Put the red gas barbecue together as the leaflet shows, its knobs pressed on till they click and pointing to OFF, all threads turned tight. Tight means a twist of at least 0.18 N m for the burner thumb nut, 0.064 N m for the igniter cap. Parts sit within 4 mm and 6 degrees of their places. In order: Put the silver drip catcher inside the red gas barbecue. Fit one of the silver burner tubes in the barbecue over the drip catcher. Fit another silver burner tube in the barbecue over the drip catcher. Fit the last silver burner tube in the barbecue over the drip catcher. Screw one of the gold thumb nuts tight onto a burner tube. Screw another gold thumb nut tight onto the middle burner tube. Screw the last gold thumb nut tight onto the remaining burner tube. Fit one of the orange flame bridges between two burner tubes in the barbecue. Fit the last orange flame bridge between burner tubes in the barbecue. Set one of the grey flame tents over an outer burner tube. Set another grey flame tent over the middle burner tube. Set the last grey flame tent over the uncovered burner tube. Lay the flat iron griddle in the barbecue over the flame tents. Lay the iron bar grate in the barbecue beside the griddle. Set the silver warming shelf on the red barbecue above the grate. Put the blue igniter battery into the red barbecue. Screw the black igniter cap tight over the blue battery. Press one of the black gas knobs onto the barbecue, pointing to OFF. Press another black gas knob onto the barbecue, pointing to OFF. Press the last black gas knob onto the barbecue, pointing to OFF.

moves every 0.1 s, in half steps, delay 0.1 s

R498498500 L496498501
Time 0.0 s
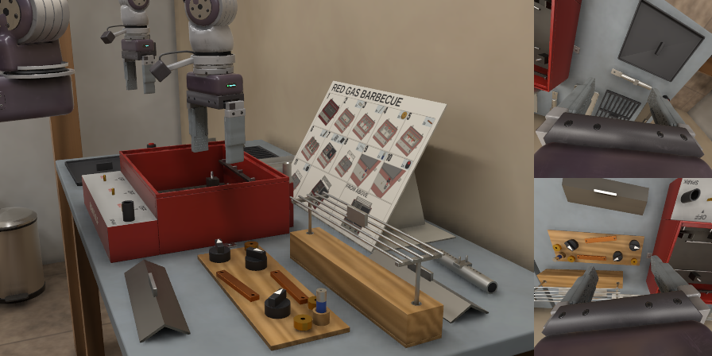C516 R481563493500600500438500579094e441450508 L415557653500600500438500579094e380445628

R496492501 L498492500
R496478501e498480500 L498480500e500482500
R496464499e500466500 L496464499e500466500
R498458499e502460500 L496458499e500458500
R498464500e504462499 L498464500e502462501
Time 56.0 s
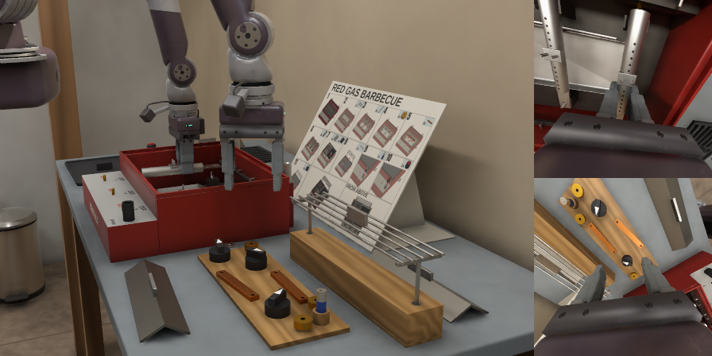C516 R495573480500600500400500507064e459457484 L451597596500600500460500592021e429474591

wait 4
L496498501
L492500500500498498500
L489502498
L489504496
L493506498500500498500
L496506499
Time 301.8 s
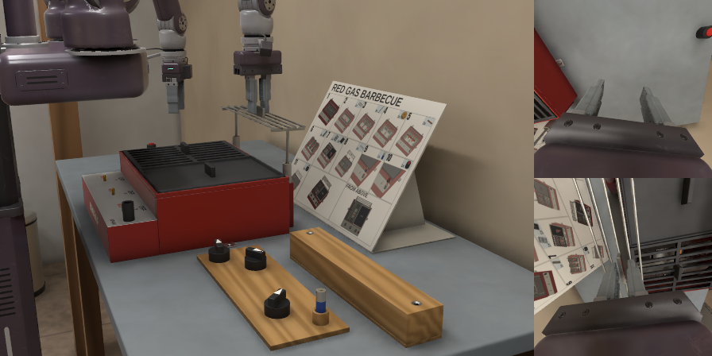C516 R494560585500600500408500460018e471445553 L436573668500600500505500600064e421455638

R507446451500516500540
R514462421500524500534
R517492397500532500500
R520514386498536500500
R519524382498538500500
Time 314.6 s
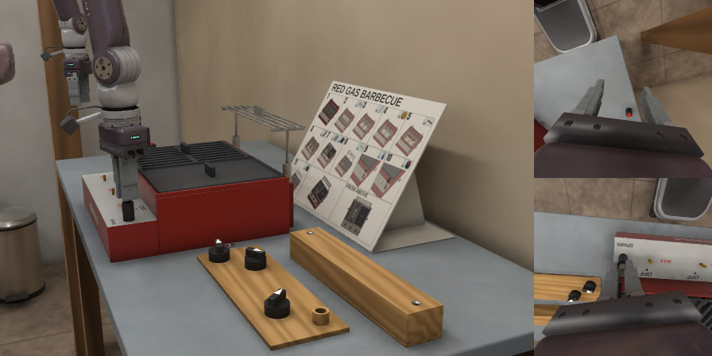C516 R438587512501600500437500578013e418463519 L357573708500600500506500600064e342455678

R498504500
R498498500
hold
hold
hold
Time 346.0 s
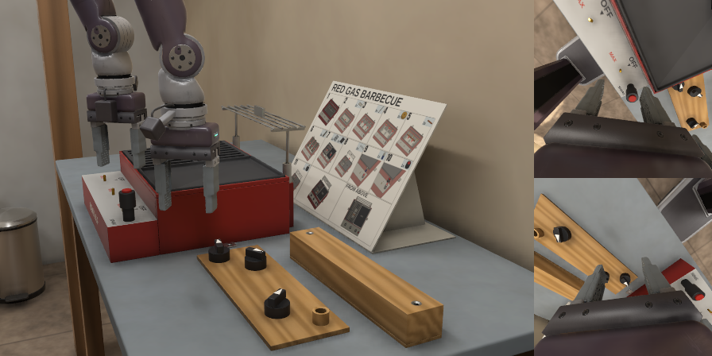C516 R471581480499600499401500515064e440462475 L432574526501600499597499475064e393460535

R539542587502458500500 L452498610500464502500
R528552567501468498500 L452498610502462501500
R516548539501482498500 L452498610502460501500
R506536515 L452498610502460501500
R500520502 L452498610502458501500
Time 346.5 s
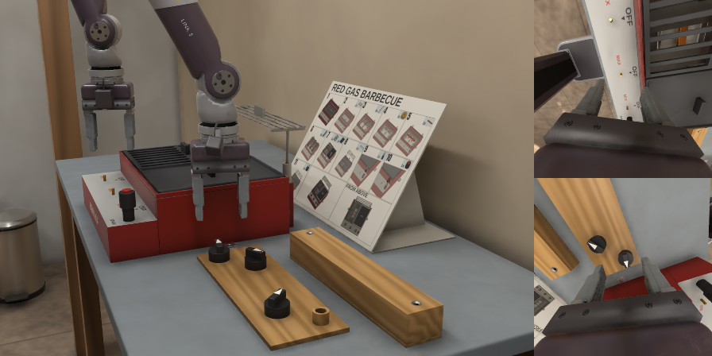C516 R480593501499600499402499480064e443478488 L420574557500600499599500510064e388454554

L452498610502456500500
R498498499502498500500 L452498610502456500500
L453498612502458501500
L455500612502458501500
L454500610500458502500
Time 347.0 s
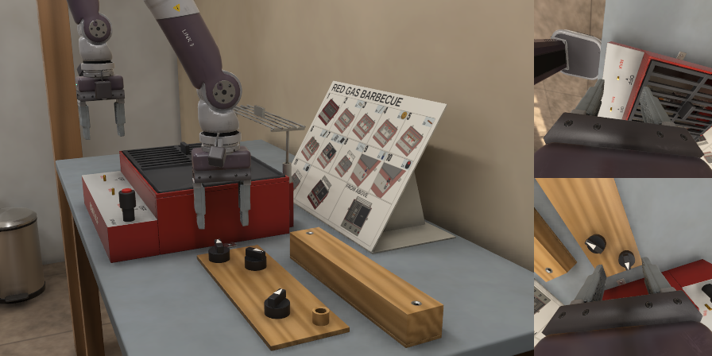C516 R481596501500600500402500479064e444481488 L408573587501600499588500548064e381453574

L454498610502458501500
L452498610502460501500
L455498605502462501500
L459498596502466501500
L468498573502474501500
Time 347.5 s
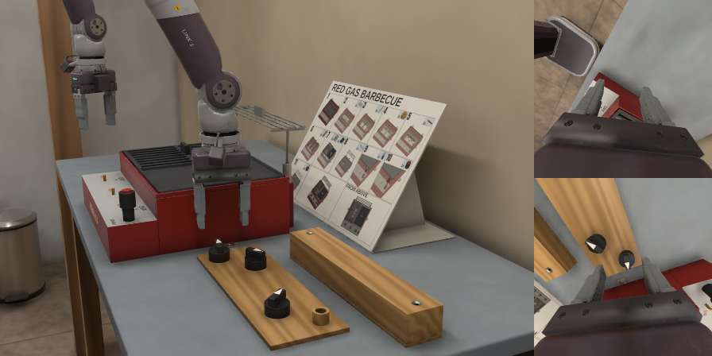C516 R481596501500600500402500479064e444481488 L396573616501600499563501577064e372455591

L479498550502484501500
L489500523502492501500
L495500505
L498498499
hold
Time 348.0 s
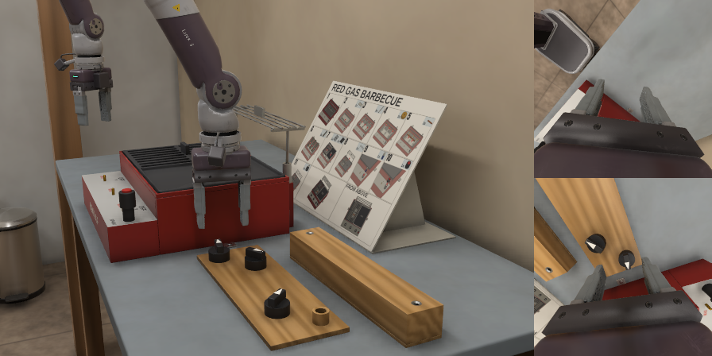C516 R481596501500600500402500479064e444481488 L391573628500600499552501585064e369457598

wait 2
L500498498
hold
L499498496
hold
L500498498
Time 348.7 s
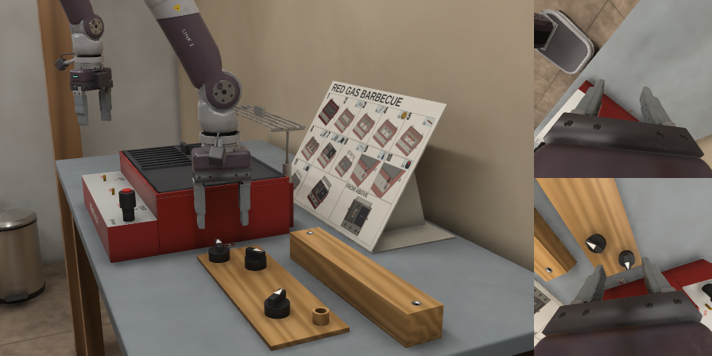C516 R481596501500600500402500479064e444481488 L391573628500600500552500585064e369457597

hold
R496504501500500500464
R493516506
R490528509500498498500
R488538509
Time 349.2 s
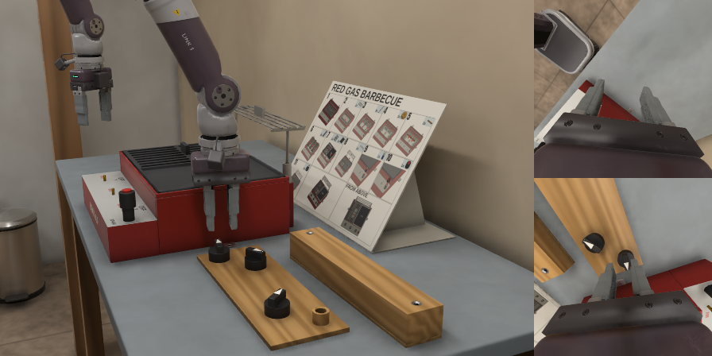C516 R480598502500600500402500479028e444482488 L391573628500600500552500585064e369457597

R489538507500498500500
R495534503
R498524500
R500514498
hold
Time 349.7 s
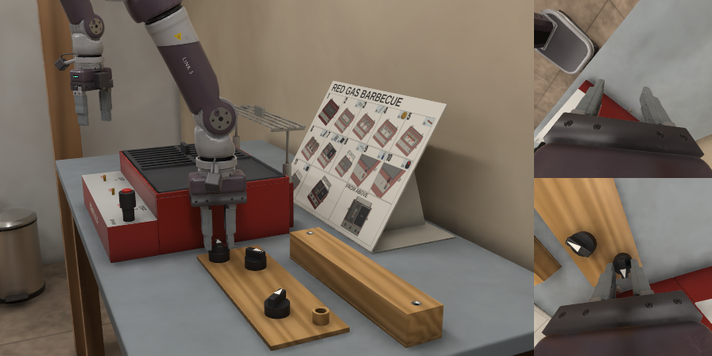C516 R478608504500600499402500478028e444491490 L391573628500600500552500585064e369457597

hold
R498498499500500500472
hold
hold
hold
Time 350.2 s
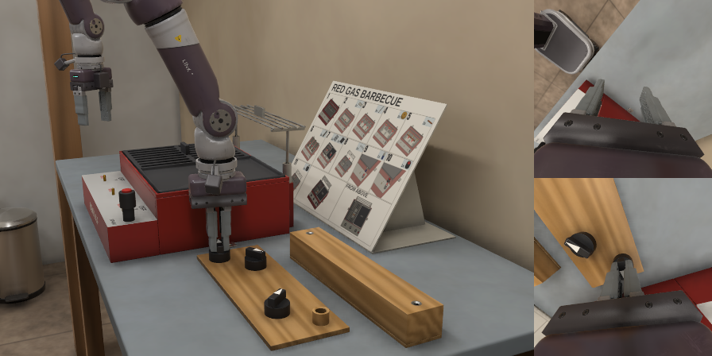C516 R478608504500600499402500478011e444491490 L391573628500600500552500585064e369457597

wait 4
R499498496
hold
hold
hold
R498476499
R496450501
R493418506500504500500
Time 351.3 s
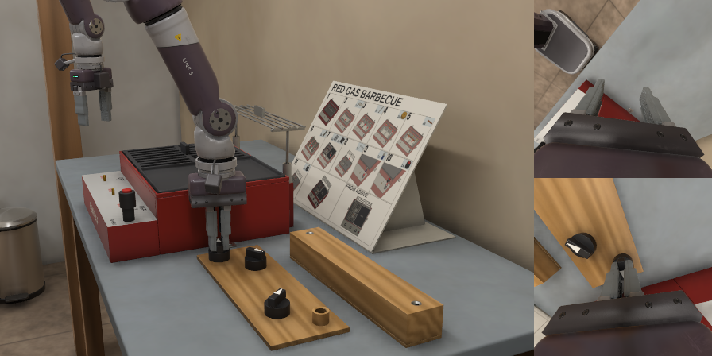C516 R478606503500600500402500478011e444490490 L391573628500600500552500585064e369457597

R486398511500508500500
R475392523500514502500
R463396536500520502500
R450410551500528502500
R439428564500536502500
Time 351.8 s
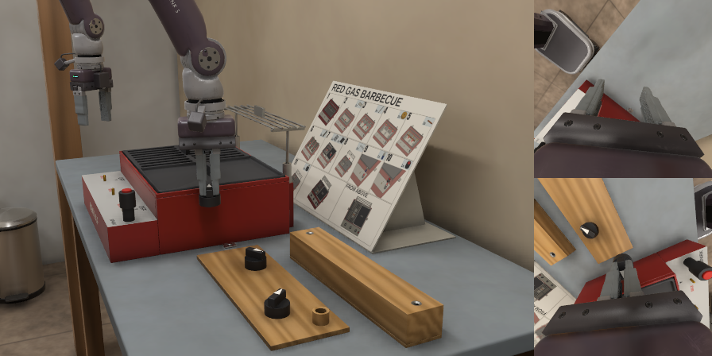C516 R473581509501600500401501488011e437466492 L391573628500600500552500585064e369457597

R429448572500540502500
R422468578500542502500
R419486583500544502500
R417498584500546502500
R417508584500544500500
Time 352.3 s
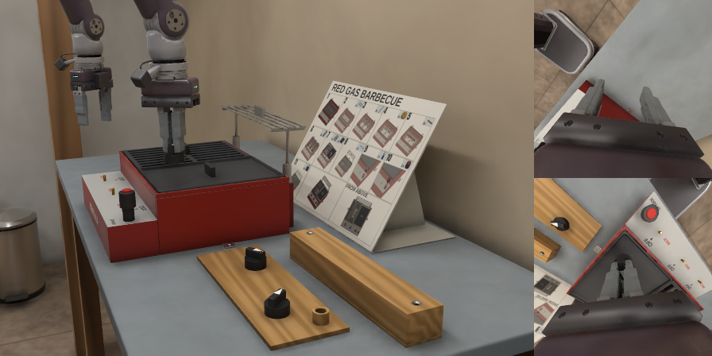C516 R454569529501600499403501526011e423454504 L391573628500600500552500585064e369457597

R417514584502544500500
R419518583502544501500
R419520583502544501500
R419520583502546500500
R419520581502546500500
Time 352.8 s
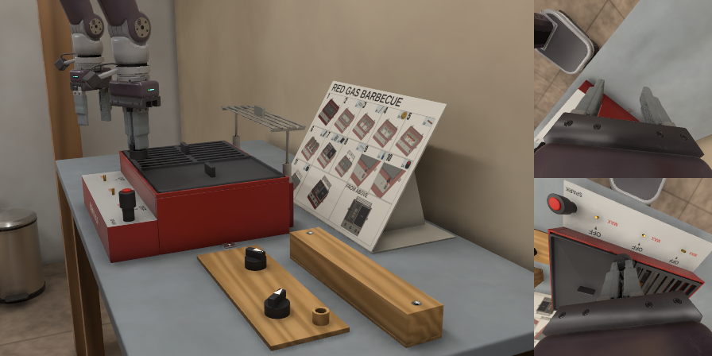C516 R432573552501600499422501563011e410458519 L391573628500600500552500585064e369457597

R419520581502546501500
R424522578502546501500
R437532564502538501500
R453540544502528501500
R473538525502516500500
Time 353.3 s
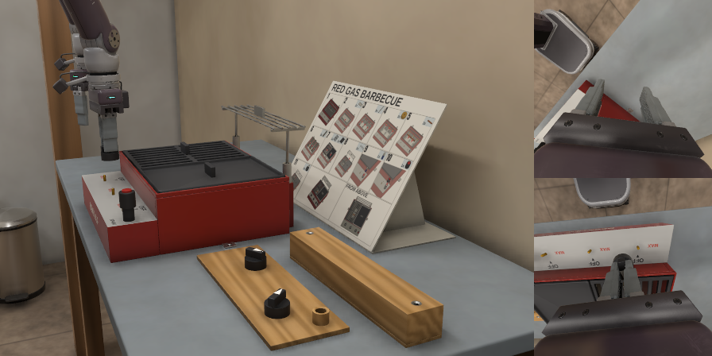C516 R411581574500600499456501590011e396471533 L391573628500600500552500585064e369457597

R490530509502506500500
R498516499
R499504496
hold
hold
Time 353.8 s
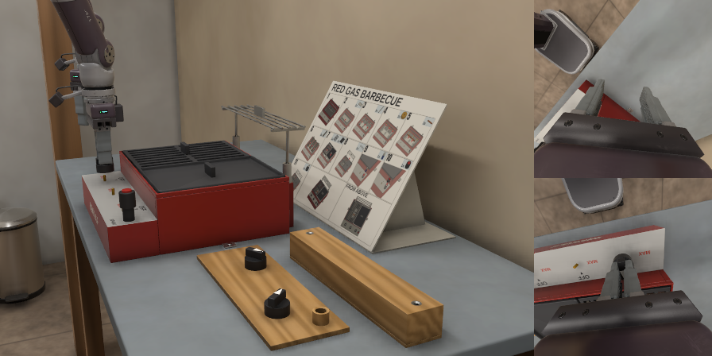C516 R409586576500600500460500592011e396475534 L391573628500600500552500585064e369457597

hold
hold
R500498498
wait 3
R496500501
R495502505502500500500
R493502506
